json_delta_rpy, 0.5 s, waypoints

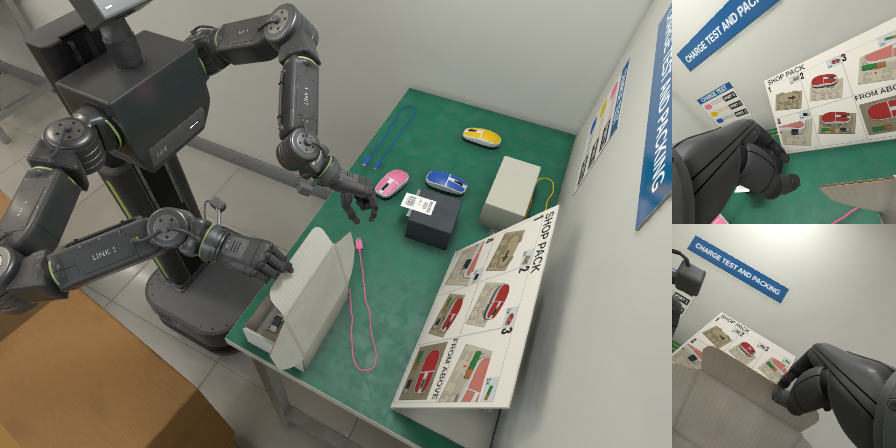R 599 -233 1054, 57 26 -78, 81 0 59, 0, tips 13 35 103, 14 44 105, 5 37 54, -8 34 49, -18 34 44. L 650 -19 995, 32 -14 -94, -84 -49 -21, 9, tips 12 -24 105, 13 -54 105, 5 -37 63, -8 -34 55, -18 -33 50. Base. Camera 870 -537 1676, -30 55 -78, 88 48 -1

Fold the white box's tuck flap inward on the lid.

{"right": {"position": {"x": -10.7, "y": -1.2, "z": -34.0}, "rotation": {"roll": 0.2, "pitch": -7.7, "yaw": 0.3}, "thumb": {"thumb_x": 1.1, "thumb_y": 16.5, "thumb_z": -6.9}, "index": {"index_x": 3.0, "index_y": -20.2, "index_z": -10.7}, "middle": {"middle_x": 0.0, "middle_y": 1.0, "middle_z": -1.4}, "ring": {"ring_x": 0.0, "ring_y": 0.7, "ring_z": -0.8}, "little": {"little_x": 0.1, "little_y": 0.3, "little_z": -0.9}}, "left": {"position": {"x": 1.4, "y": 0.3, "z": -1.9}, "rotation": {"roll": 0.1, "pitch": 0.1, "yaw": 0.0}, "grip": 0.12, "thumb": {"thumb_x": -0.3, "thumb_y": 0.1, "thumb_z": 0.0}, "index": {"index_x": -0.2, "index_y": -0.4, "index_z": 0.1}, "middle": {"middle_x": -0.1, "middle_y": 0.0, "middle_z": -0.3}, "ring": {"ring_x": 0.0, "ring_y": 0.0, "ring_z": 0.5}, "little": {"little_x": 0.2, "little_y": 0.0, "little_z": 0.4}}, "base": {"forward": 0.1, "left": 0.0, "turn_left": 0.0}}
